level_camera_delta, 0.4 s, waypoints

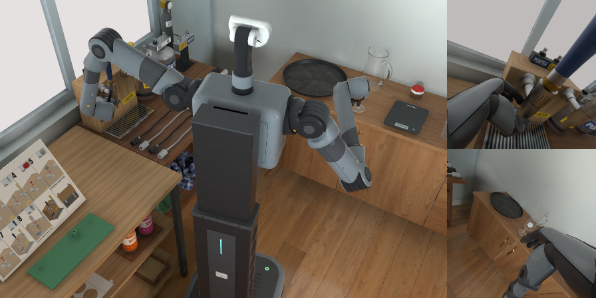R 509 1184 1490, 0 100 0, 32 0 95, 96, tips 17 -13 122, 29 106 123, 6 107 125, -18 107 121. L -488 1210 1603, 40 49 77, 91 -16 -38, 9, tips 16 -28 124, 25 -62 124, 6 -44 69, -13 -40 61. Base. Camera 1395, 0 68 73, 100 1 0

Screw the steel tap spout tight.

R500500500 L502499501499438500491t503480494i498518493m500500497r500499497 B500500500
